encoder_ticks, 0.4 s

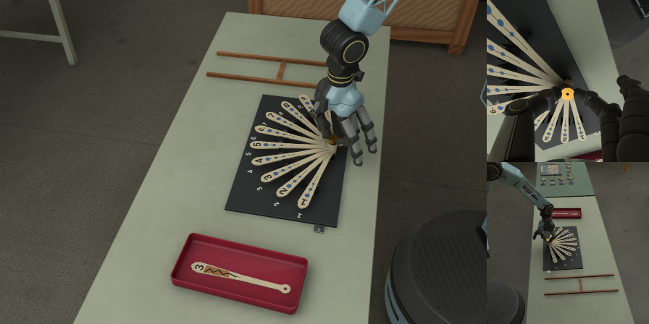R joints 34 28 34 125 -27 35 -112, 573 -49 76, -1 0 -100, -66 75 1, 19, tips 0 -23 175, 30 97 175, 0 19 177, -30 96 176. Torso joints 506. Camera 855 937 1008, -3 -70 -71, -100 8 -4
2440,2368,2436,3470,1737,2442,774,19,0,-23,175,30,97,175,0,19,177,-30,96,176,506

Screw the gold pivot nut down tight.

2326,2341,2298,3469,1854,2418,1211,4,0,-6,168,30,95,176,0,-8,165,-30,94,176,506
